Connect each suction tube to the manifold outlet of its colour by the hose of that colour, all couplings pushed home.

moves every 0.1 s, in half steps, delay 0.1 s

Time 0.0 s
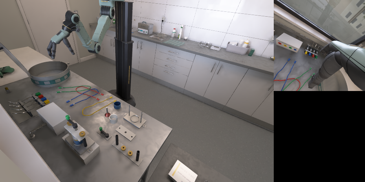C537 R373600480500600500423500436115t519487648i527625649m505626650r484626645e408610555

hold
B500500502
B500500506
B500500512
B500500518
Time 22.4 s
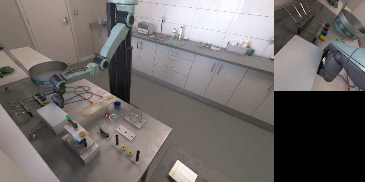C537 R373679423515597480429524566000t518546626i525569630m508554576r487552568e438617488

R505500507502504498500
hold
hold
R502498502500500500500
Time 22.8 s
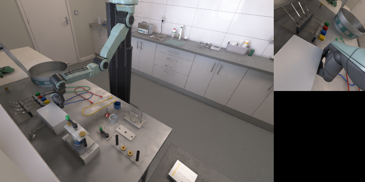C537 R373679424515597480430524568000t519545626i525569630m508554576r487552568e438617488

hold
hold
hold
R500498500
hold
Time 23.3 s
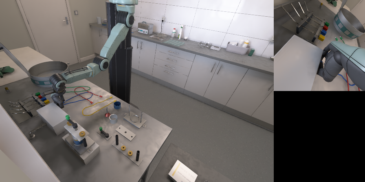C537 R373679424515597480431525568000t519545626i525569630m508554576r487552568e438617488

hold
hold
Rt508525484i506473480
R501500504t503513493i502485492
R503500506t501500500i500499500
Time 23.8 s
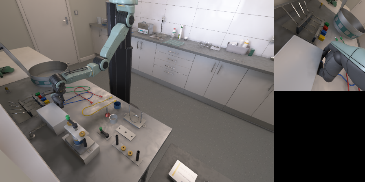C537 R373679424515597480431525568000t518545627i524569630m508554576r487552568e438617488

R505500507502500500500t501500500i501500500
Rt501500500i501501500
hold
Rt500500499i500501499
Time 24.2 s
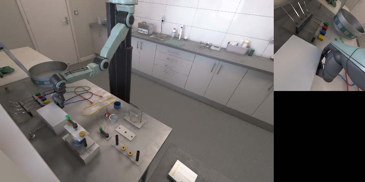C537 R373679424514597481431524568001t519542627i525570631m508554576r487552568e438617488

Rt500496499i499505499m500500501r500499501
Rt501491500i498509499m500499506r500498505
Rt503490502m500500507r500499506
Rt503495502i499503500m500500507r500499507
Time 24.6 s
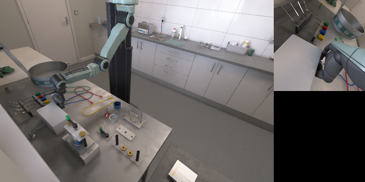C537 R373679425515597481431524568012t520534627i524579630m508553581r487550572e439617489

Rt502500501m500500507r500499506
Rm500499506r500498505
R502500502r500499503
Rm500500502
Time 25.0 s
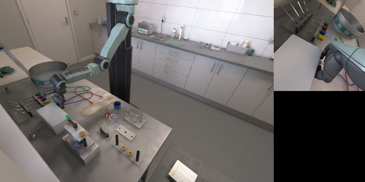C537 R373679425515597481431524568012t522534628i523579630m508552588r487548579e439617489

hold
hold
R500496502
R500488504
R499480508
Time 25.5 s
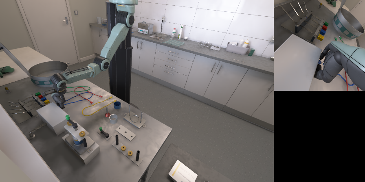C537 R374679425515597481431524568012t522534628i523579630m508553589r487548579e439618489

R499476510
R499478526503496504500
R497482554507490511500
R496490582510486517500
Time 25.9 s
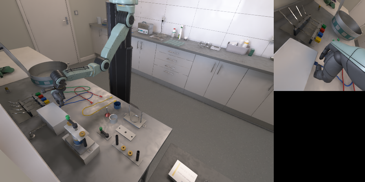C537 R373673430512598483428521567012t522534628i523579630m508553589r487548579e441623494

R497502604513484522500
R498516598514484520500
R499526576512486518500
R500522546509490511500
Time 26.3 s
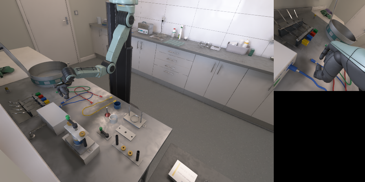C537 R372674449501600490420506560012t522534628i523579630m508553589r487548579e449634506

R500512518505496505500
R500502502
hold
hold
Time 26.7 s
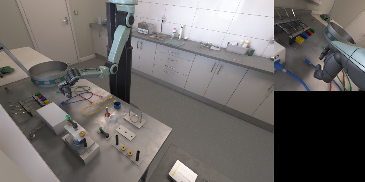C537 R371677455496600495417500556012t522534628i523579630m508553589r487548579e452637512

R500502500
R495508491500502500500
R488516482500504500500
R483524476500506500500
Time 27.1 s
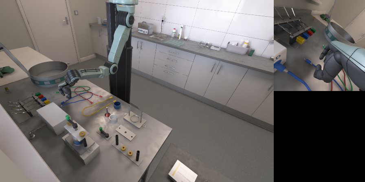C537 R371678454496600495418500557012t522534628i523579630m508553589r487548579e452637511

R483528474500508500500
R487528478498506500500
R492524487
R495518493
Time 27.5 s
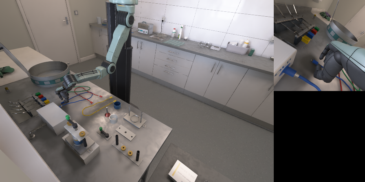C537 R367685448496600494420500561012t522534628i523579630m508553589r487548579e448633505

R498516498500502500500
R500514500
R500512500
R500510500
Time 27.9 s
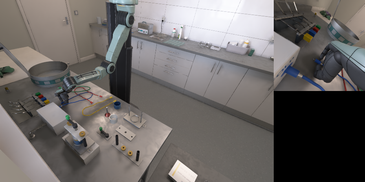C537 R367688448496600495421500561012t522534628i523579630m508553589r487548579e447632504

R500510502
hold
R502504500i500500501
hold
Rt500500501
Rt500501501i500499501
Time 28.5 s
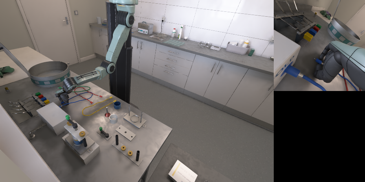C537 R367689448496600494421500561012t522535628i523578630m508553589r487548579e447632505

Rt500504501i500496501
Rt500504500
Ri500495500
Rt500502500i500495500
hold
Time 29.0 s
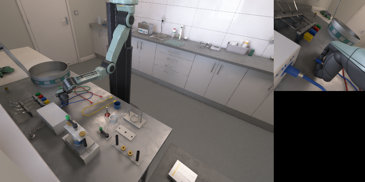C537 R367689448496600494421500561005t522539628i524573630m508553589r487548579e447632505

Rt500502500i500496500
Ri500496500
Rt500498500i500500501
Rt501510495i502490495m500500498r500500498
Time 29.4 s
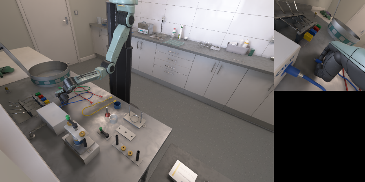C537 R367689448496600494421500561002t522540628i524570630m508553589r487548579e447632505

Rt503522488i504481488m500500496r500500496
Rt504529482i506475481
Rm500500496r500500496
Rt505528484i506473482m500500496r500500497
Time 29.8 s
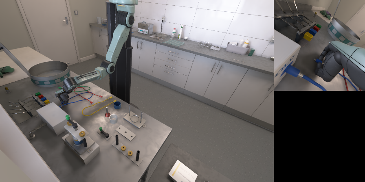C537 R367689448496600494421500561000t522543626i525568629m508553586r487548576e447632505

Rm500500496r500500497
Rm500500496r500501497
Rt506527483m500500496r500501497
hold
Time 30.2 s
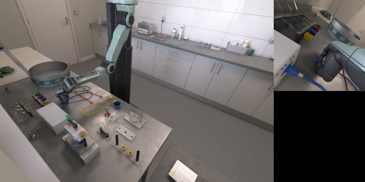C537 R367689448496600494421500561000t521543627i525568629m508553581r487549572e447632505

Rm500501497r500501497
hold
hold
R500498500m500500499r500502499
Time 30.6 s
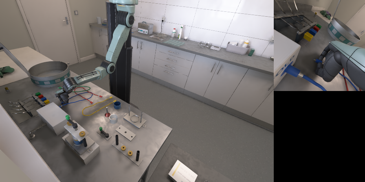C537 R367689448496600494421500561000t521543627i525568629m508554577r487550568e447632505

R500490500
R498480502
R494470503498500500500
R475450509490502497500
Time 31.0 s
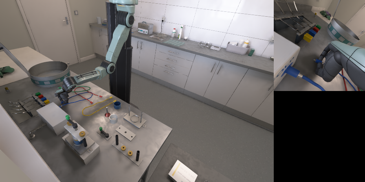C537 R366686448496600494421500561000t521543627i525568630m508554576r487552567e447632505

R452434516481504492500
R431440522473504489500
R422458529471504490500
R428476529475504493500
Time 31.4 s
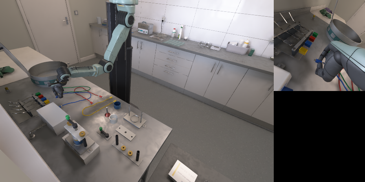C537 R357675450501598481423513562000t521543627i525568630m508554576r487552567e441630507

R442488525479502493500
R470496514488500497500
hold
hold
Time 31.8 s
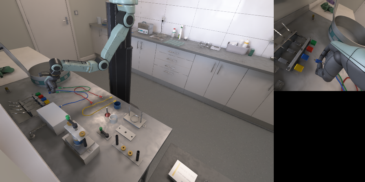C537 R345671455506594466425526561000t521543627i525568630m508554576r487552567e433628511

hold
R500500500
hold
hold
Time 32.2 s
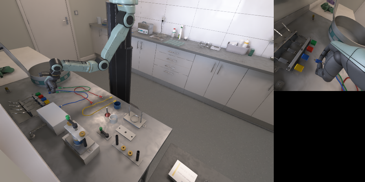C537 R345671455505594467425526561000t521543627i525568630m508554576r487552567e433629511

hold
hold
R500502500500502498500
R497514496509506493500
R493526491518510488500t507527483i506473479
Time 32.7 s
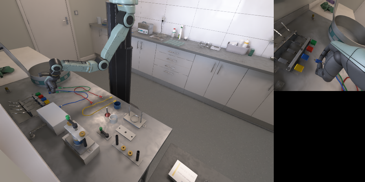C537 R345673455507595469427526563000t521543627i525568630m508554576r487552567e432627509

R492530487518510486500
R492526487516508486500
R493514489511506491500
R493502491
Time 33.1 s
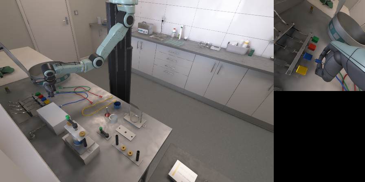C537 R343679452514597480434525571000t522543627i525568630m508554576r487552567e424617501

R495498493
R495498493
R495500493
R493500491
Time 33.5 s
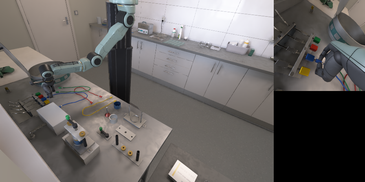C537 R342679451514597480434524571000t522543627i525568630m508554576r487552567e423615500

R493498491500498500500
R493498489500496502500
R494498485498494502500
R492498483498494502500
